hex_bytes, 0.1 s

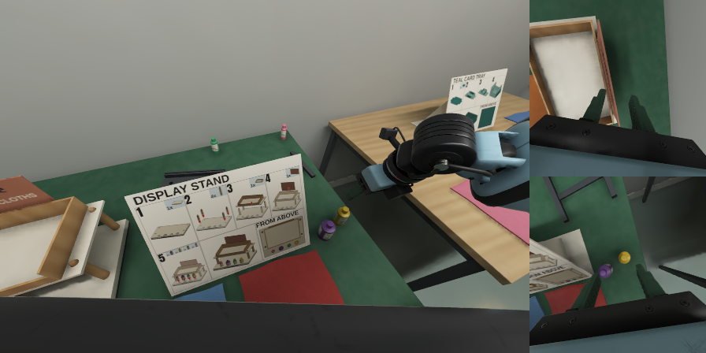R 253 368 277, -10 96 28, 96 2 27, 63. L -634 251 247, -24 96 13, 7 -12 99, 41. Base. Camera 1373, 0 74 67, 100 0 0

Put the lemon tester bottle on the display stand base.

7D78158598128507C86FA7E08327DC7B68658B99AF800800800
